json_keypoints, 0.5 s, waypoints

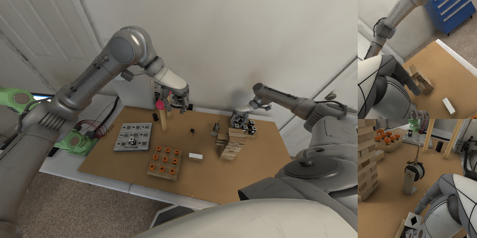R 490 -553 74, -33 18 -93, 49 87 0, 17, tips 15 27 134, 16 75 135, 7 47 80, -11 44 71. L 441 -115 390, 0 0 -100, 51 86 0, 18, tips 15 -27 134, 16 -75 135, 7 -47 80, -11 -43 71. Base. Head -18 48. Camera 131 -28 698, 63 -21 -75, -31 -95 0
{"right": {"points": [529.6, -575.0, 185.0, 480.9, -569.1, 73.9, 499.2, -536.6, 73.8], "thumb": [14.8, 27.3, 134.0], "index": [16.1, 74.8, 135.3], "middle": [7.0, 46.8, 79.8], "ring": [-10.8, 43.6, 71.3]}, "left": {"points": [441.1, -115.5, 509.7, 450.6, -99.2, 389.7, 431.6, -131.5, 389.6], "thumb": [14.7, -27.0, 134.5], "index": [16.1, -74.5, 135.3], "middle": [6.9, -47.0, 80.3], "ring": [-10.6, -43.4, 71.3]}, "base": [0.0, 0.0, 0.000], "head": [-0.314, 0.836]}

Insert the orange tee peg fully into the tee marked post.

{"right": {"points": [529.4, -575.2, 181.1, 480.9, -569.5, 69.9, 499.2, -537.1, 69.8], "thumb": [14.6, 27.4, 134.0], "index": [15.8, 74.5, 135.2], "middle": [6.8, 47.3, 79.6], "ring": [-10.8, 43.5, 71.4]}, "left": {"points": [439.8, -115.5, 504.8, 449.9, -99.9, 384.7, 431.3, -132.4, 384.8], "thumb": [14.9, -27.0, 134.5], "index": [15.9, -74.8, 135.3], "middle": [6.9, -46.9, 80.3]}}
